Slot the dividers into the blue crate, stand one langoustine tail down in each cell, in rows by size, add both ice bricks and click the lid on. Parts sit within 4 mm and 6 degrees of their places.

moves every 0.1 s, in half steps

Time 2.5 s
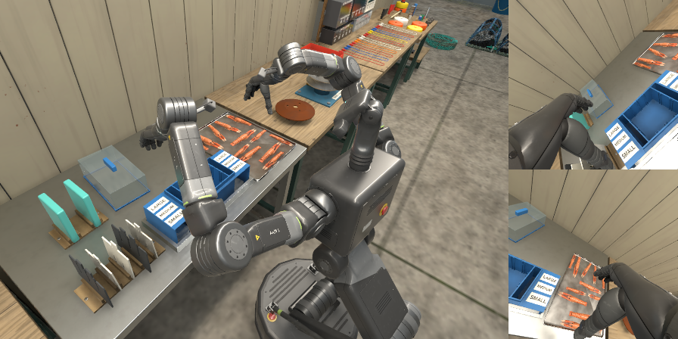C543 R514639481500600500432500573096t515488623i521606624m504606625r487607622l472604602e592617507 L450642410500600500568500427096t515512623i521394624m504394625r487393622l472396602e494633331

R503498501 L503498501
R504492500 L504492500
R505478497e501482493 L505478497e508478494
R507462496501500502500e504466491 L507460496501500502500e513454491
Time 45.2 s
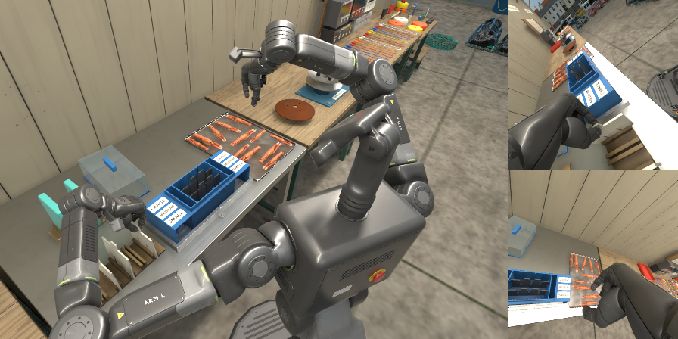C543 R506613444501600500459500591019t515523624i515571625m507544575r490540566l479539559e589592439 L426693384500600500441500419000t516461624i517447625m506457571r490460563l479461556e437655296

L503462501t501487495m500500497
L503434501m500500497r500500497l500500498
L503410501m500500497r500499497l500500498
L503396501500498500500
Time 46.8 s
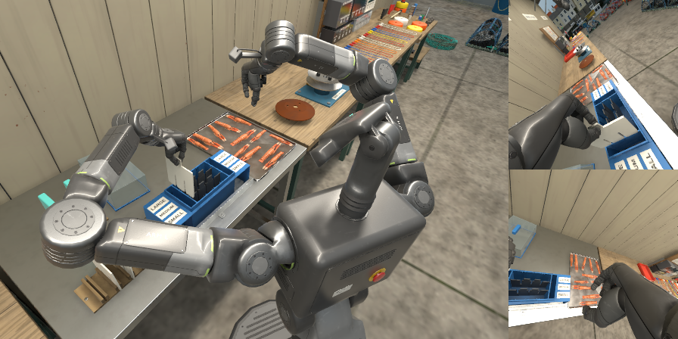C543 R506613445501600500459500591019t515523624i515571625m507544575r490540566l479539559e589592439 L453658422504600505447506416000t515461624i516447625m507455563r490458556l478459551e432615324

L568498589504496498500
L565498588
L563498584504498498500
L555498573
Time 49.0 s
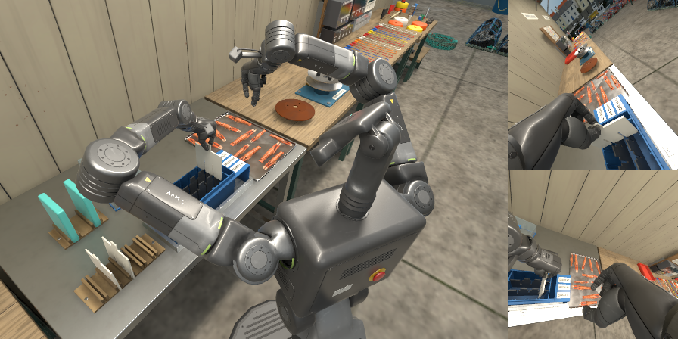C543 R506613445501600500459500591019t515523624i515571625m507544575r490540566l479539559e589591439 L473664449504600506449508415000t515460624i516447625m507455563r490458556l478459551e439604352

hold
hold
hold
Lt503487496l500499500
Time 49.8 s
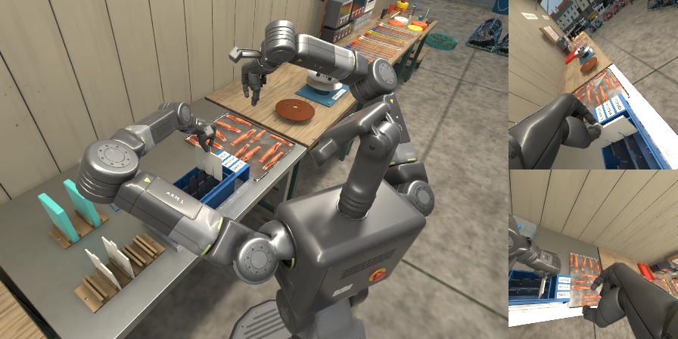C543 R506613445501600500459500591019t515523624i515571625m507544575r490540566l479539559e589591439 L473665449504600506449508415000t515461624i516447625m507455563r490457556l478458551e439605352

L504510500499502498500
L504510500
L502510499
L502510499
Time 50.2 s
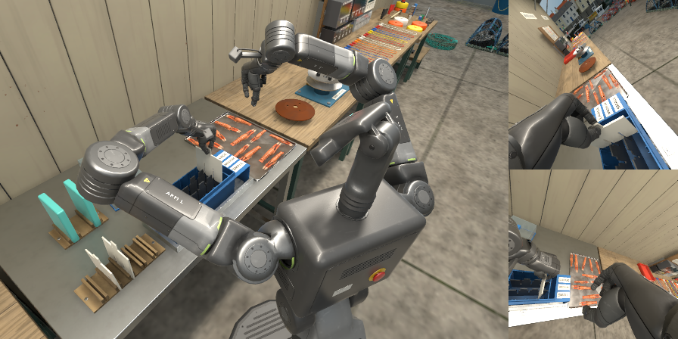C543 R506613445501600500459500591019t515523624i515571625m507544575r490540566l479539559e589591439 L473668449505600506448508415000t515460624i516447625m507455563r490457556l478458551e438606353

L502510499
L504506498
hold
hold
L502500499
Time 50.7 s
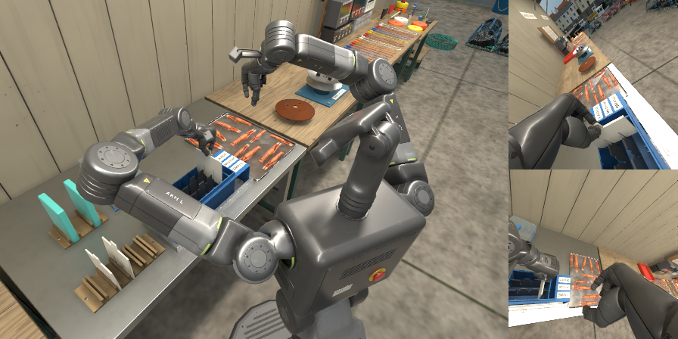C543 R506613445501600500459500591019t515523624i515571625m507544575r490540566l479539559e589591439 L473670449505600506448508415000t515460624i516447625m507455563r490457556l478458551e438607353

L502520499498500501500
L502544499
L504564498
L504576498501498502500
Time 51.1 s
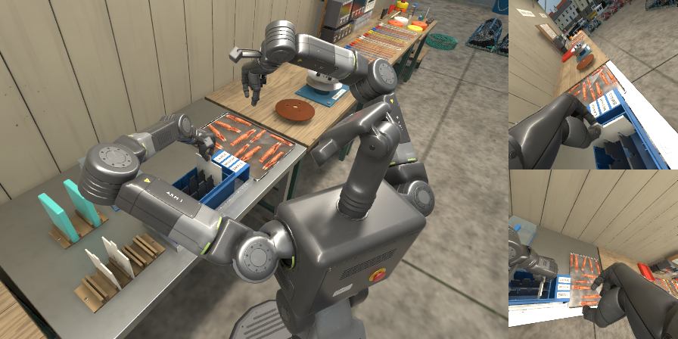C543 R506613445501600500459500591019t515523624i515571625m507544575r490540566l479539559e589591439 L473678449505600505448507415000t515460624i516447625m507455563r490457556l478458551e437609355

L502574499
L502570499
L504552498
L504536498
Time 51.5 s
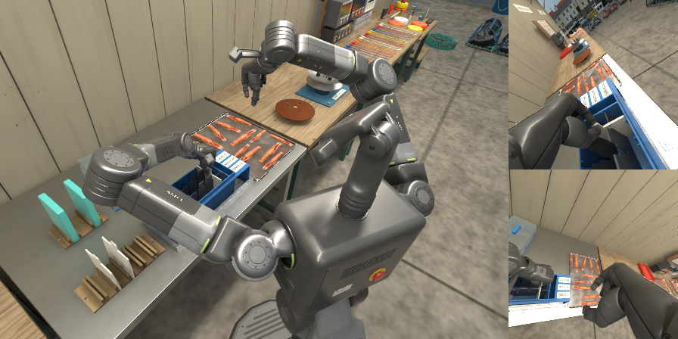C543 R506613445501600500459500591019t515523624i515571625m507544575r490540566l479539559e589591439 L473692449504600505449507415000t515461624i516447625m507455563r490457556l478458551e436614359

L504516498
hold
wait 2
Lt502490496i501509496
Lt501497499i501503499
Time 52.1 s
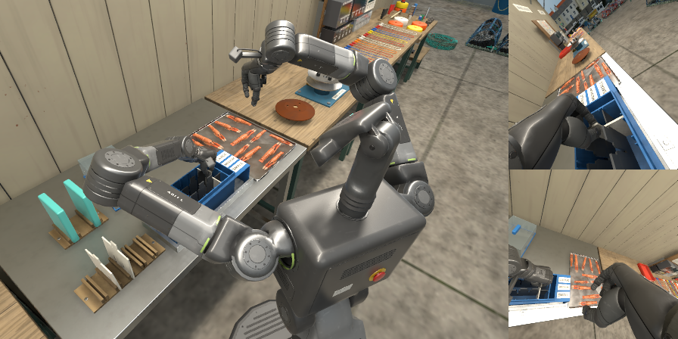C543 R506613445501600500459500591019t515523624i515571625m507544575r490540566l479539559e589591439 L473694448504600505449507415000t515460624i516446625m507455563r490457556l478458551e436615359

Lt500501500i500499500
Lt500502500i500499500
Lt500502500i499499500
Lt500502500i499498500
Lt500506500i499494500m500500502r500501501l500501501
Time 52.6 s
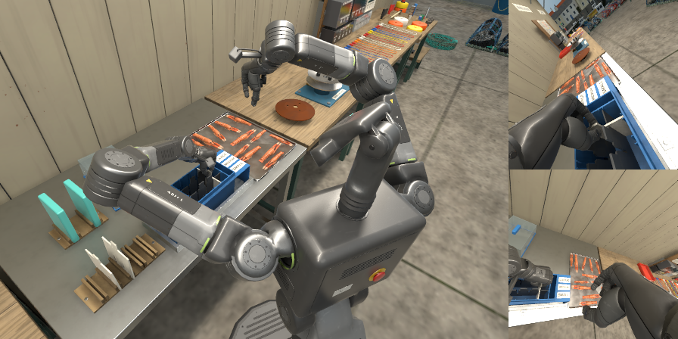C543 R506613445501600500459500591019t515523624i515571625m507544575r490540566l479539559e589591439 L473694448504600505449507415000t515463624i516445626m507455563r490457556l478458551e436615359

Lt500508500i499491500m500501505r500503503l500500503
Lm500501504r500502506l500501504
Lm500501507l501502506
Lr500500503
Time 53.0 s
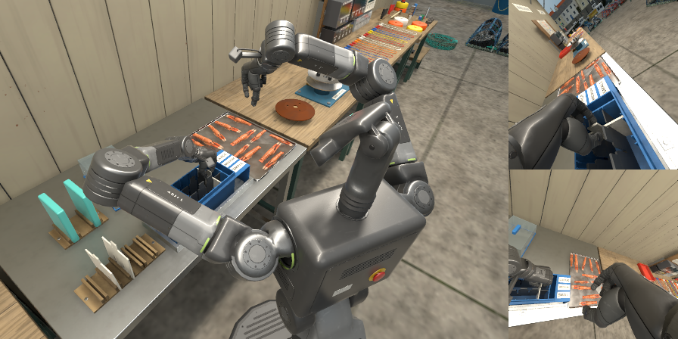C543 R506613445501600500459500591019t515523624i515571625m507544575r490540566l479539559e589591439 L473694448504600505449507415009t515471624i515436625m507456568r490460561l478459555e436615359

Lm500500505r500500502l500501502
L502494499r500500502l500500502
L500474496m499500502r500500502
L493452486498500501500r500500502
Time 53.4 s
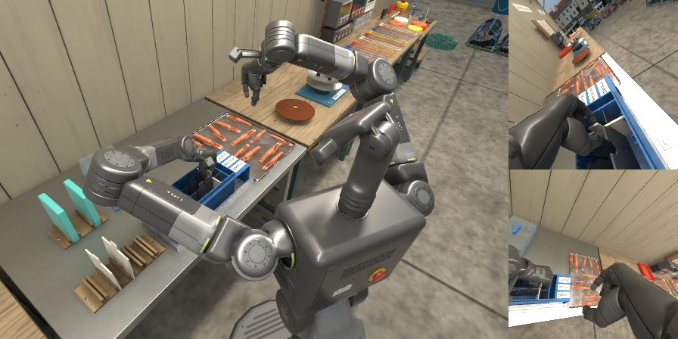C543 R506613445501600500459500591019t515523624i515571625m507544575r490540566l479539559e589591439 L473693448504600505449507415010t515471624i515435626m507457573r490460564l478460559e436615358

L472448458r500500502
L449460427498502501500l501501501
L435474407498502501500
L432484402498504501500e479524389
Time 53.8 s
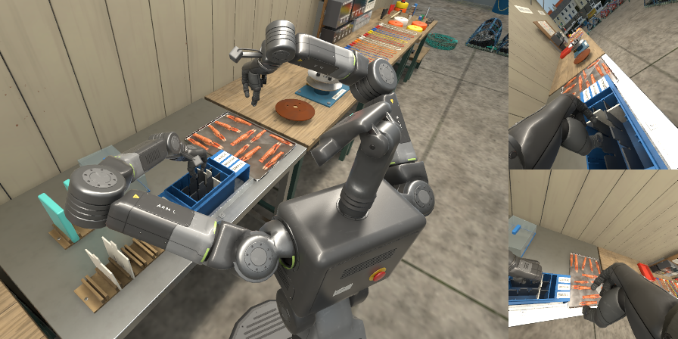C543 R506613445501600500459500591019t515523624i515571625m507544575r490540566l479539559e589591439 L464685436504600504448506415010t515471624i515435626m506457574r490460566l479461560e432615342

L433488404496504502500e486534393
L433490404496504502500
L433488404497504504500
L433488404
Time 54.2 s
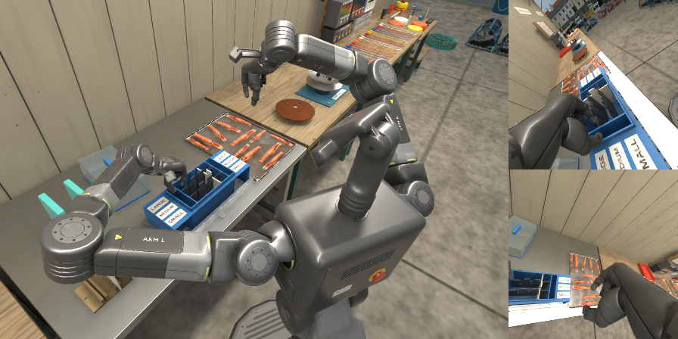C543 R506613445501600500459500591019t515523624i515571625m507544575r490540566l479539559e589592439 L449683416503600504446505416010t515471624i515435626m506457574r490460566l479461560e430625320

L432490402496504502500
L433490404496504502500
L431490405496504502500
L431488405496504502500
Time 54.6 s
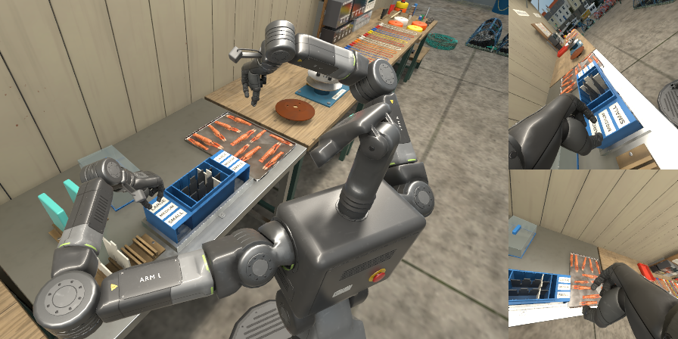C543 R506613444501600500459500591019t515523624i515571625m507544575r490540566l479539559e589592439 L435681397502600503444504417010t515471624i515435626m506457574r490460566l479461560e433642303

L430488403495504503500
L430488403e523558466
L431494405496502502500
L435502412496504502500
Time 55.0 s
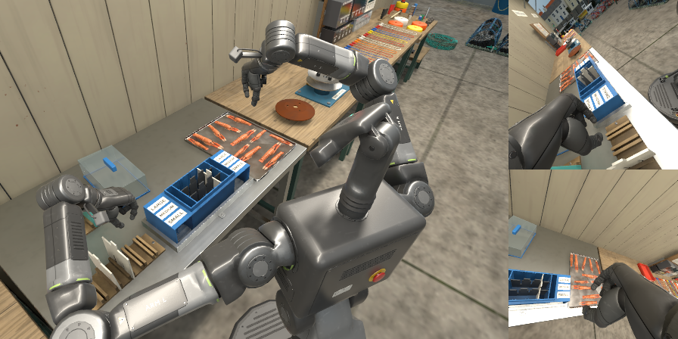C543 R506613444501600500459500591019t515523624i515571625m507544575r490540566l479539559e589592439 L421679377501600502442502419010t515471624i515435626m506457574r490460566l479461560e438656295

L455518438
L474532466497502504500
L491526487
L498510496496500502500
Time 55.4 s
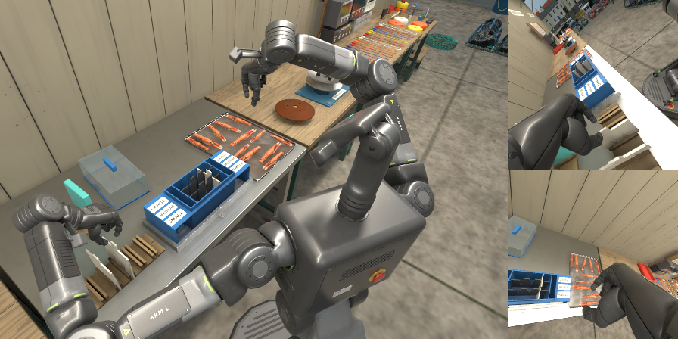C543 R506613444501600500459500591019t515523624i515571625m507544575r490540566l479539559e589592439 L414684368500600501441501419010t515471624i515435626m506457574r490460566l479461560e440661293

hold
hold
hold
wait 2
L501496502
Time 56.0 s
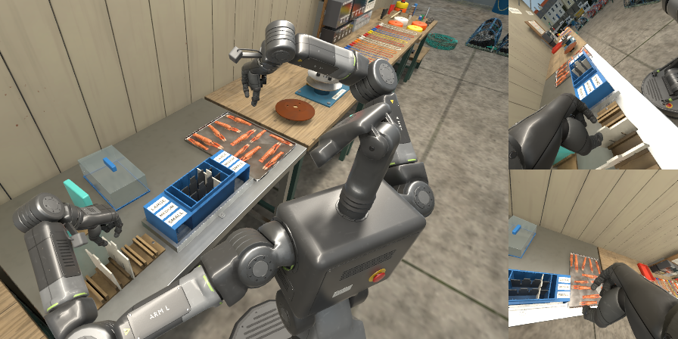C543 R506613444501600500459500591019t515523624i515571625m507544575r490540566l479539559e589592439 L414685368500600500441500419010t515471624i515435626m506457574r490460566l479461560e440660293

L499496503
hold
hold
hold
L503516501
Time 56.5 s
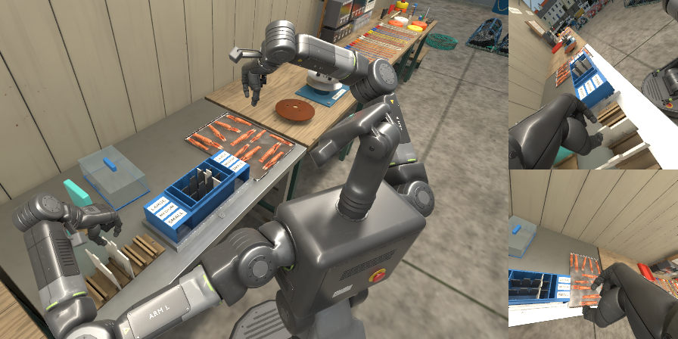C543 R506613444501600500459500591019t515523624i515571625m507544575r490540566l479539559e589592439 L414684368500600500441500419010t515471624i515435626m506457574r490460566l479461560e440660293

L504534500500498500500
L504544500
L503538501502498499500
L503522501
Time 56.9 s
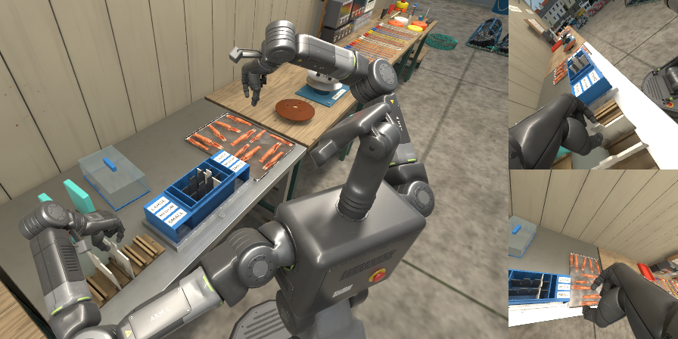C543 R506613444501600500459500591019t515523624i515571625m507544575r490540566l479539559e589592439 L414692368500600500442500419010t515471624i515435626m506457574r490460566l479461560e441663292

L503508501
hold
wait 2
Lt500496500i500506500
hold
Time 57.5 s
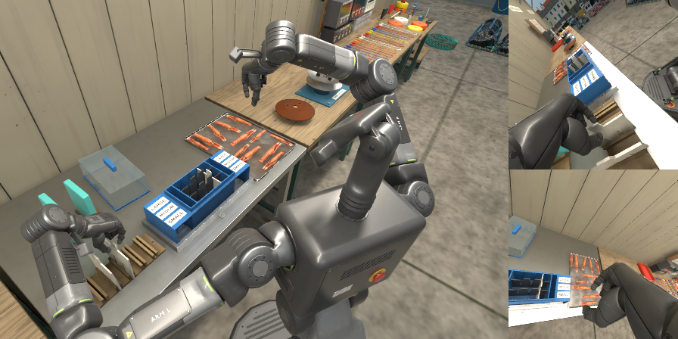C543 R506613444501600500459500591019t515523624i515571625m507544575r490540566l479539559e589592439 L414693368500600500442500419009t515471624i515436626m506457574r490460566l479461560e442664292

Lt500496500i500506500
Lt500496500i501506500
Li501506500
Lt500497500i501506499
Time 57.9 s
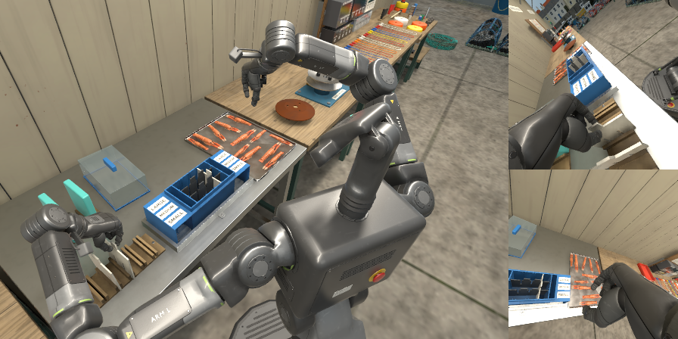C543 R506613444501600500459500591019t515523624i515571625m507544575r490540566l479539559e589592439 L414693368500600500442501419000t515465624i516444626m506457574r490460566l479461560e442664292

Lt500496500i501505499
Lt500496500
Lt500498499
Lt501494498i501508497m500500499r500500499l500500498
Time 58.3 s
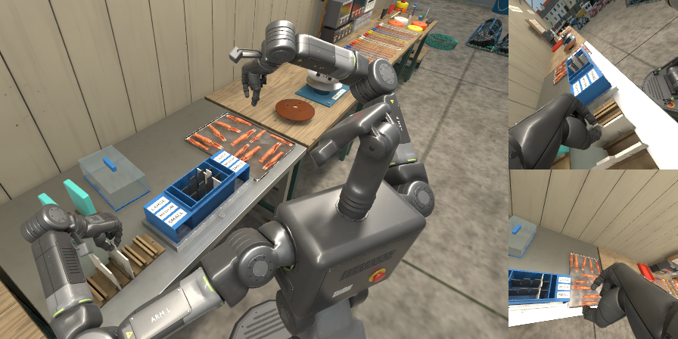C543 R506613444501600500459500591019t515523624i515571625m507544575r490540566l479539559e589592439 L414693368500600500442501419000t515463624i517447626m506457574r490460566l479461560e442664292

Lt501489496i502513495m501500497r500500497l500500497
Lt501487495i502514494l501500497
L501484502m500500497r500500497l501500497
L503458501t501487496m500500497r500500497e494482501
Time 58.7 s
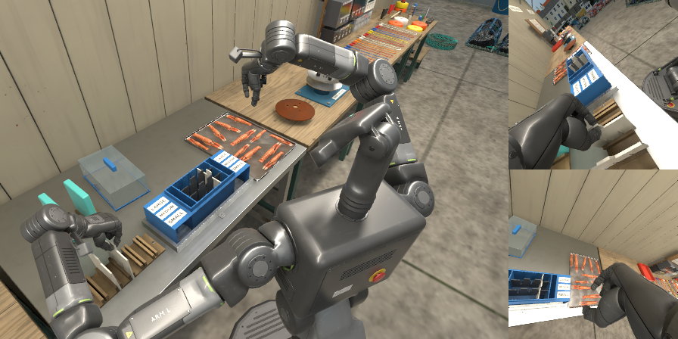C543 R506613444501600500459500591019t515523624i515571625m507544575r490540566l479539559e589592439 L414693368501600500442501419000t515463624i517449625m507457571r490460563l479461557e441663292

L503426501m500500497l500500497
L503402501m500500497r500500497
L504384503
L505380504500498500500t502487495m500500497r500499497l500499498
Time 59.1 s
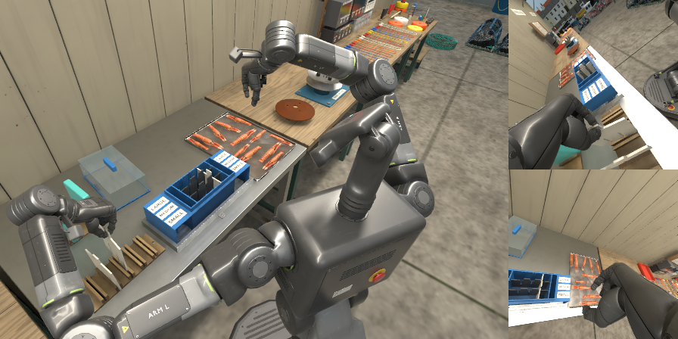C543 R506613444501600500459500591019t515523624i515571625m507544575r490540566l479539559e589592439 L414675368500600501442501419000t514463624i517449625m506457567r491460560l479461554e438657294

L517396520502496499500
L537424551504496498500m500500497
L557456576504496498500m500499498r499499499l500499499
L566482590
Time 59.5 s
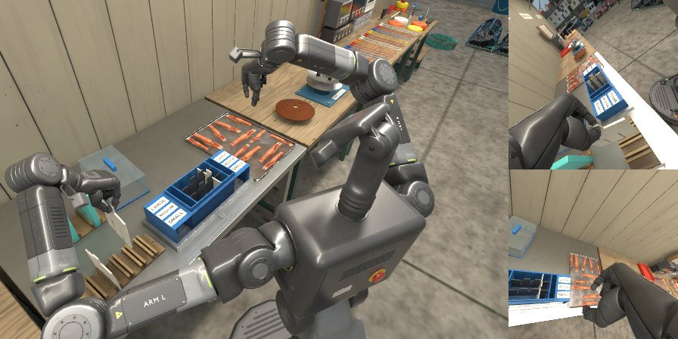C543 R506613444501600500459500591019t515523624i515571625m507544575r490540566l479539559e589592439 L421659377501600502444503417000t514463624i517449625m506456564r490459557l479460552e434647299

L571496594502498499500
L571500596504496498500m500499499r500499499l500499499
L572502598
L572502598505496497500
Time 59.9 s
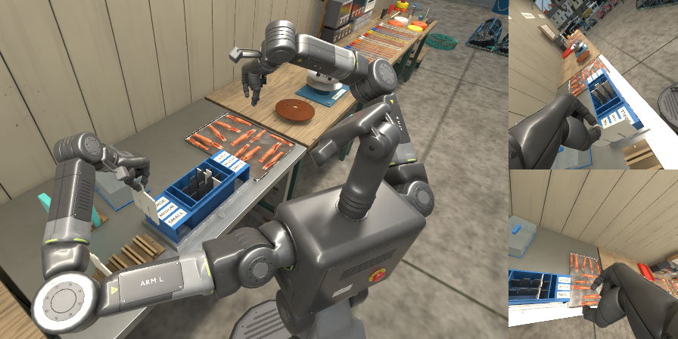C543 R506613444501600500459500591019t515523624i515571625m507544575r490540566l479539559e589592439 L435658397502600503446504416000t514463624i517449625m506455563r490458556l478459551e432635305

L572500598r500498499e491438554
L573500595505498497500
L573500595504498498500
L572500598504496498500
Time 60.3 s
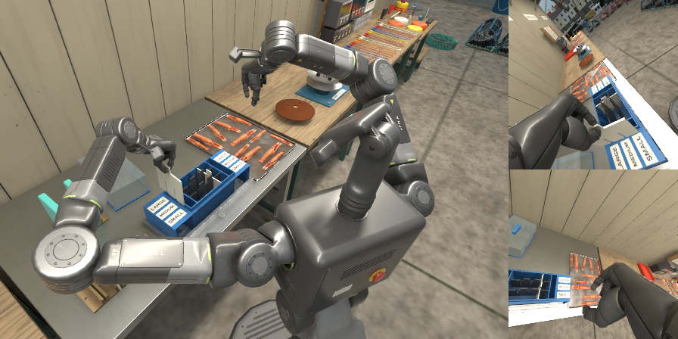C543 R506613444501600500459500591019t515523624i515571625m507544575r490540566l479539559e589592439 L449658416503600505447506415000t514463624i517449625m506455563r490457556l478458551e431621319

L571502596504496498500
L570502592
L562500583
L549498565
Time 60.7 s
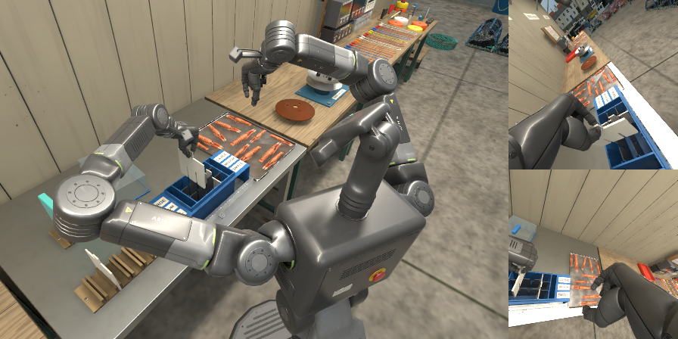C543 R506613445501600500459500591019t515523624i515571625m507544575r490540566l479539559e589592439 L463659435504600506448507415000t514463624i517449625m506455563r490457556l478458551e434610337

L532498540504500498500
L514498515
L505498502
Lt503487496i502512495
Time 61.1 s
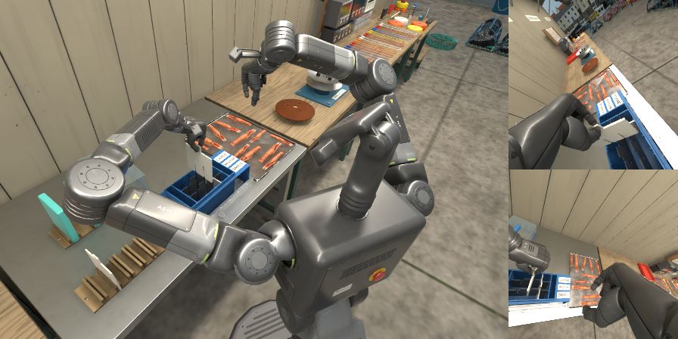C543 R506613445501600500459500591019t515523624i515571625m507544575r490540566l479539559e589591439 L466659440505600507449508415000t514463624i517449625m506455563r490457556l478458551e435608342

hold
hold
hold
hold
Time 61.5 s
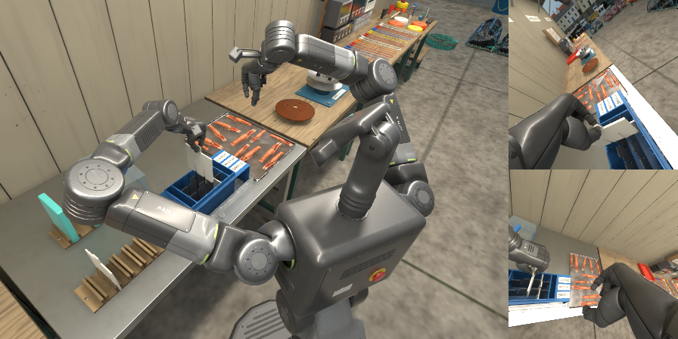C543 R506613445501600500459500591019t515523624i515571625m507544575r490540566l479539559e589592439 L466659440505600507449509415000t515463624i517449625m506455563r490457556l478458551e435608342

L503498496
hold
hold
hold
